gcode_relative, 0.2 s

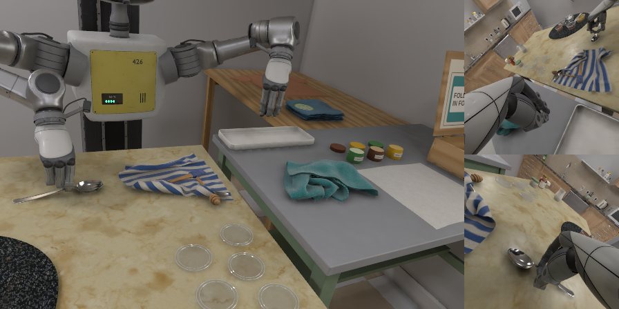R 545 -236 776, 1 0 -100, 100 0 1, 0, tips 18 43 122, 20 57 124, 7 48 72, -11 44 65. L 540 298 934, -8 5 -100, -82 57 9, 0, tips 18 -46 133, 26 -56 136, 6 -55 134, -11 -55 131. Base. Camera 1307 -284 1245, -76 48 -44, 48 87 13

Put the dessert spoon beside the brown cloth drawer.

T1 G91 G1 X0.1 Y0.3 Z-0.4
T1 M100 (thumb) -0.1 -2.1 0.1
T1 M100 (index) 0.0 2.1 0.0
